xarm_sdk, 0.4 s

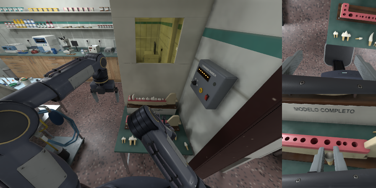R 520 -140 112, 78 9 -62, 14 -99 3, 18. L 464 200 424, 0 0 -100, 0 -100 0, 110. Base. Camera 59 2 790, 78 1 -62, 1 -100 0
right.set_servo_cartesian([520.4, -140.1, 111.5, 177.1, -52.0, 10.5])
right.set_gripper_position(139)
left.set_servo_cartesian([464.1, 199.9, 423.7, 180.0, 0.1, 0.0])
left.set_gripper_position(850)
base.move(0.0, 0.0, 0.0)

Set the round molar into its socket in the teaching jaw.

right.set_servo_cartesian([529.9, -181.6, 133.4, 177.9, -70.2, 8.2])
right.set_gripper_position(106)
left.set_servo_cartesian([463.9, 199.9, 423.6, 180.0, 0.1, 0.0])
